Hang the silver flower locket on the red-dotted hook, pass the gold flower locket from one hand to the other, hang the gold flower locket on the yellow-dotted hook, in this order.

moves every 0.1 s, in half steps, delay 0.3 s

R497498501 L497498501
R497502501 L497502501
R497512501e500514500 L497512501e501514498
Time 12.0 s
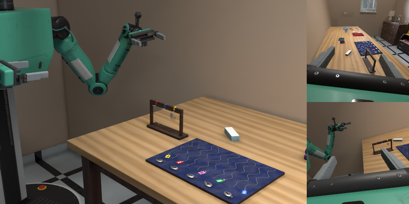C518 R410571540569507572571512431110e322640527 L500568660547507412412515455110e427638737

R498526499e503528499 L497524501e503528499
R498536499e503538499 L500536500e502538501
R497544501e499542504 L500544500e496542499
R497548501e495544507 L497548501e493544497
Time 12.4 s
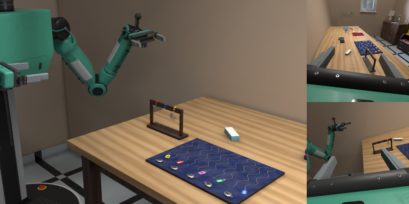C518 R410572540569507572571512431110e322641527 L500570660547507412412515455110e426639737

R497542501e499542502 L497542501e496542499
R499538502e503540499 L497536501e502540501
R500538500e503540499 L497536501e502540501
R498538499e501540498 L497538501e502540501
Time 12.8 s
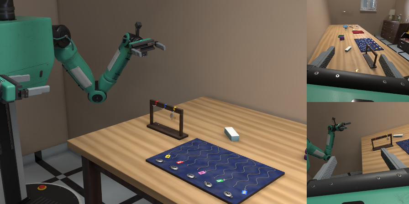C518 R410583539569507572571512431110e321650528 L500581660547507412412515455110e425649736

R497538501e501540498 L498538499e503540499
R497540501e500542500 L498540499e501542498
R497538501e503540499 L497538501e500540500
R497538501e503540499 L497538501e502540501
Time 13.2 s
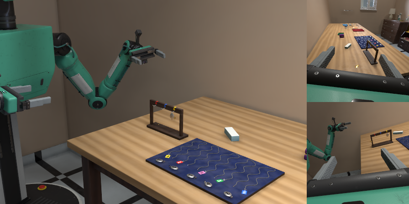C518 R410592539569507572571512431110e321659528 L500590660547507412412515455110e425658737

R497538501e501540498 L497538501e502540501
R498540499e501540498 L499540502e503540499
R498534499e503538497 L499534502e506538500
R499524502e507532492 L498522499e513532500
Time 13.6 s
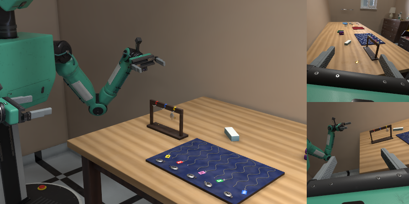C518 R410601540569507572571512431110e321668528 L500599660547507412412515455110e425667737

R499510502e505518493 L498510499e510516502
hold
hold
hold
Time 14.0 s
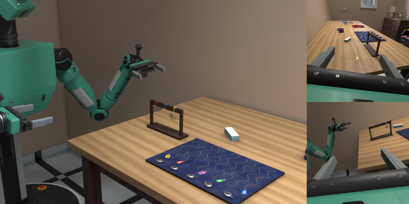C518 R410608540569507572571512431110e322677527 L500606660547507412412515455110e426675737

hold
R514500503497500501493
R534496506495500502486
R560492512492500505500
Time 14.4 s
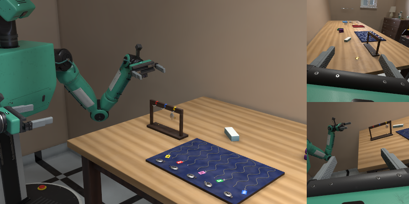C518 R410608540569507572571512430110e322677527 L500606660547507412412515455110e427675737

R580492515488500508493
R592490517486502510500e578462463
R598488517484502509493e588458469
R602488519486502510500e591454474
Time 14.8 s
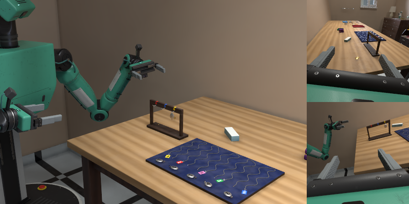C518 R420607541569513572571511430089e328674523 L500606660547507412412515455110e427675737

R600488518486502510493e589452480
R600488518484502509500e590450487
R600488518484502509493e590448493
R600488518486502510500e590446499
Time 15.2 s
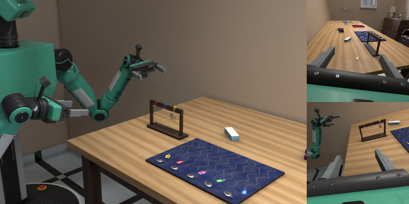C518 R443605545567526569570508429075e346665516 L500606660547507412412515455110e427675737

R600488518486502510493e588442505
R600488518484502509500e586438511
R600488518484502509494e584436516
R600488518486502510500e582436522
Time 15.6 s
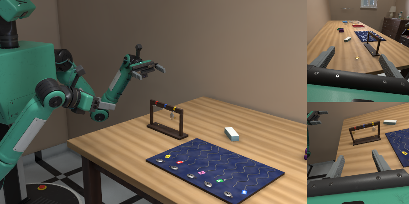C518 R465603549565539565569505428061e366653514 L500606660547507412412515455110e427676737

R596490518486502508495
R583502522490502505500
R570516524493500502496
R554534527498500499500
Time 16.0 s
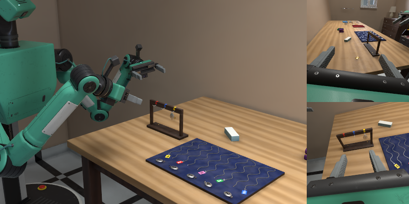C518 R488601553562551560568502427050e385639517 L500606660547507412412515455110e427676737

R540546530501502496500
R533550532504502495500
R530546528504500495500
R521534523504500495500
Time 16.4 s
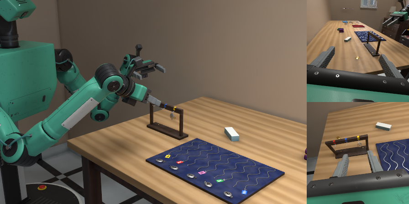C518 R503607559561554558568500427046e395632523 L500606660547507412412515455110e427676737

R512522513501502496497
R504510506
hold
hold
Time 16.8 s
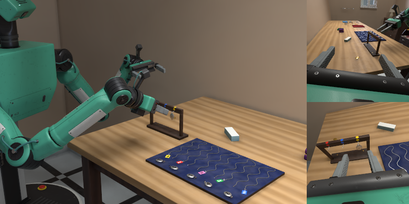C518 R509616565563551559568500427046e396638528 L501606660547507412412515455110e427676737

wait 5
R496496499
Re504502508
R496496499
hold
hold
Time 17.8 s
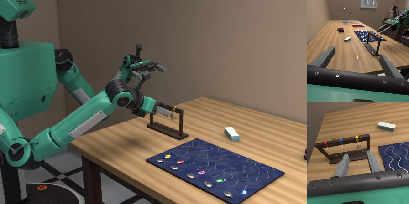C518 R509617565564551558568500426043e396639529 L500606660547507412412515455110e427676737

R503502503503498499494
R509508510506498496486
R518516515507498492500
R525520520507500492500
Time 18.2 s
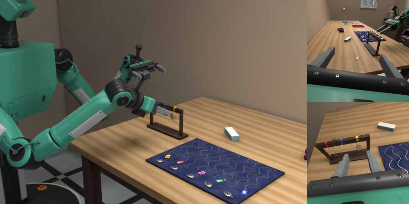C518 R509617565564550558568500426043e396639530 L500606660547507412412515455110e426675737

R526520522507500492500
R524520522507498494500
R519514518504498495500
R514508514
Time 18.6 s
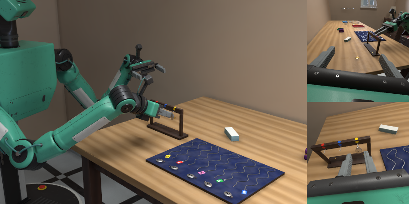C518 R513620568565545561569500427029e397642533 L500606660547507412412515455110e426675737

R507504509
R504500506
hold
hold
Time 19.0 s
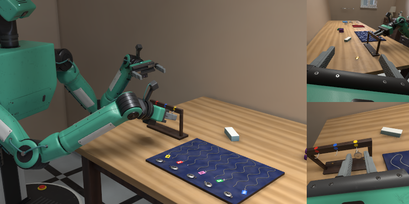C518 R518624572566541564569500428029e399643538 L500606660547507412412515455110e426675737

R498498499500500500486
hold
hold
hold
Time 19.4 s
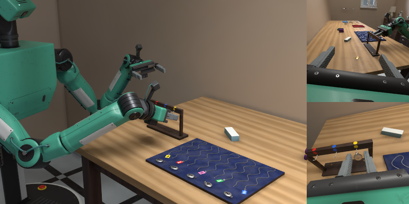C518 R519624573566541563569500428029e400643538 L500606660547507412412515455110e426675737

hold
R496498499496502505500
R494498498492502510500
R493498497486500516500
R491498495479500522500
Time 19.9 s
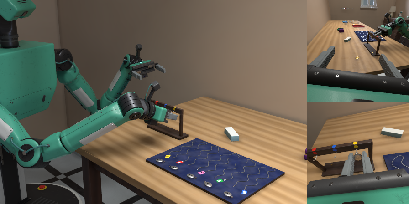C518 R519625573566541563569500428019e400643538 L500606660547507412412515455110e426675737

R491496495476502525500
R490496492475502527500
R490494492478500524500e526448505
R490492492482500521500
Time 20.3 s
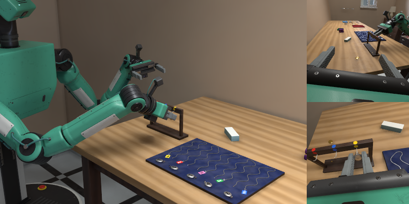C518 R518625573560555558569501427019e402636536 L500606660547507412412515455110e426675737

R489492494486500516500
R489488494490500509500
R487486495494500504500
R480484497
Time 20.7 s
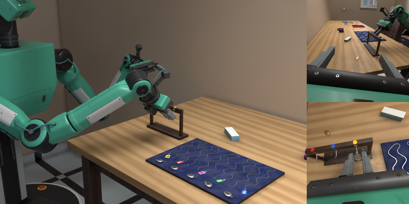C518 R517624571549574546568501427019e407625536 L500606660547507412412515455110e427676737

R466486511499500502500
R453488528
R447492544
R446496553e487532500
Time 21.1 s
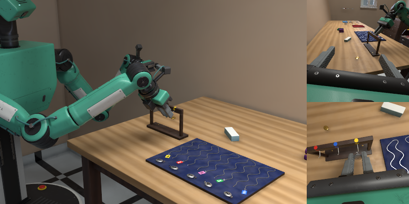C518 R514622570545578542568500427019e408621535 L500606660547507412412515455110e427676737

R453500553e493532508
R465502549
R480502537
R492500521
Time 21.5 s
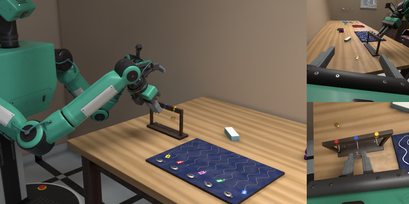C518 R504620579545579542568500426019e404627533 L500606660547507412412515455110e427676737

R497500507
hold
hold
R498500499
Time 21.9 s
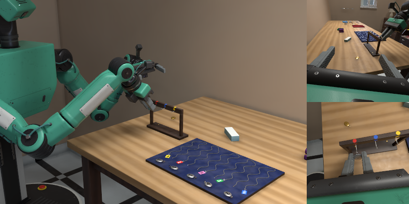C518 R499621587545579542568501427019e404630534 L500606660547507412412515455110e427676737

R500502500500498500500
R499506502
R501506503
R501506503
R501506503501500498500
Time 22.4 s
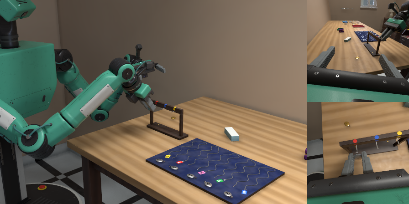C518 R499621587544579543568501427019e404630535 L500606660547507412412515455110e427676737

R501506503504500495500
R501504503508500490500
R503502503514500484500
R504502506521500478500
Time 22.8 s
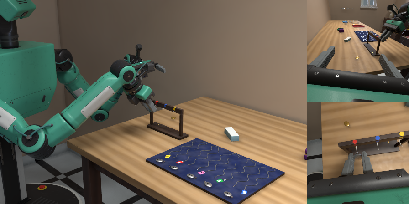C518 R500623588544579543569501427019e404631535 L500606660547507412412515455110e427676737

R506502507524500475500
R504498506522500474500
R502498505518500479500
R501498503514500484500
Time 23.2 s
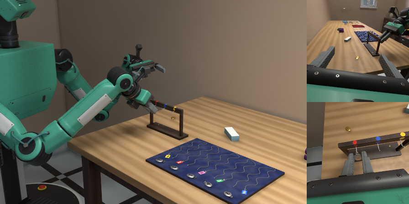C518 R501625589553568551569501427019e400639535 L500606660547507412412515455110e427676737

hold
hold
R497498501
hold
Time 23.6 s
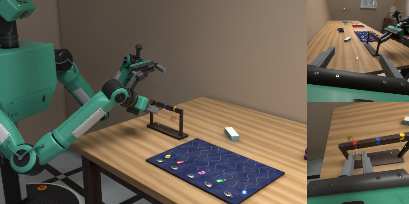C518 R502625590562551559569500428019e395648536 L500606660547507412412515455110e427676737

hold
hold
R498498499500500500510
hold
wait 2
